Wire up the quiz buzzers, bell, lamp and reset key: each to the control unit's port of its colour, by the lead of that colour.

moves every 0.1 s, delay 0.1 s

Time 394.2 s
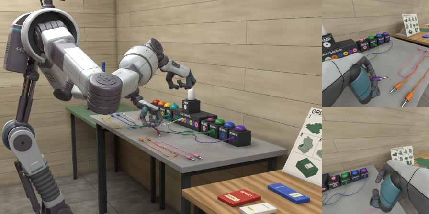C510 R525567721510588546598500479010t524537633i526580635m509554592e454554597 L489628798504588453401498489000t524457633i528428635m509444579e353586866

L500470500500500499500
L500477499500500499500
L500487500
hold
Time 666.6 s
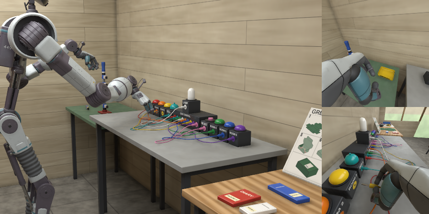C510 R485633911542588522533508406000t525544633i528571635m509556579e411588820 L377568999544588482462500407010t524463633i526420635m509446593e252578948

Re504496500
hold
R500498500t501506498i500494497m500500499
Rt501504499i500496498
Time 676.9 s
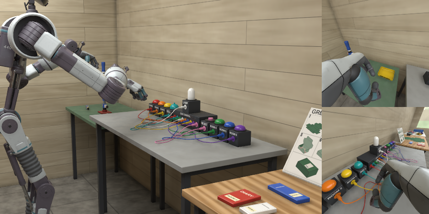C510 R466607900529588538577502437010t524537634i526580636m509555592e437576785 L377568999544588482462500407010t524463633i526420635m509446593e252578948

R483477490500481500500e512488469
R484481490500482500500
R486485491500486499500
R490489494500490499500
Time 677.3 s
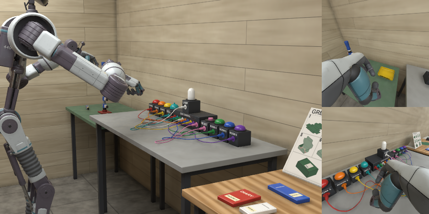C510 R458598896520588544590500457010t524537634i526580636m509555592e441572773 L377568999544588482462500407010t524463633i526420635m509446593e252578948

R495494497500494500500
hold
hold
hold
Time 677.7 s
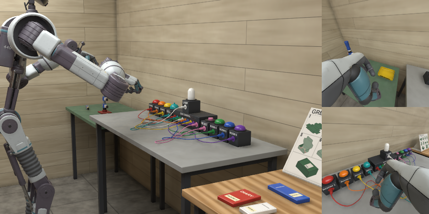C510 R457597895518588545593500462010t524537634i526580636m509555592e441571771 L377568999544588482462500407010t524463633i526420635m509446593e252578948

hold
hold
hold
hold
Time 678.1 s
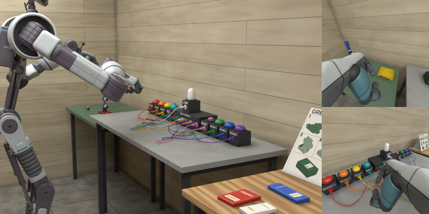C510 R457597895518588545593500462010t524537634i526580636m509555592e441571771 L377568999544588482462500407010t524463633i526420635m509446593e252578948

hold
hold
hold
hold
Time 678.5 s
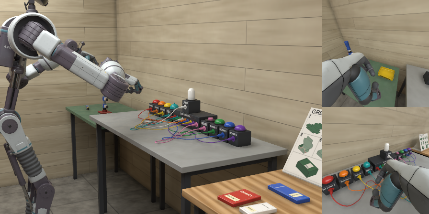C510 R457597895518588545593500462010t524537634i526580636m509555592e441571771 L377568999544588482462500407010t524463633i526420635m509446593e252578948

done
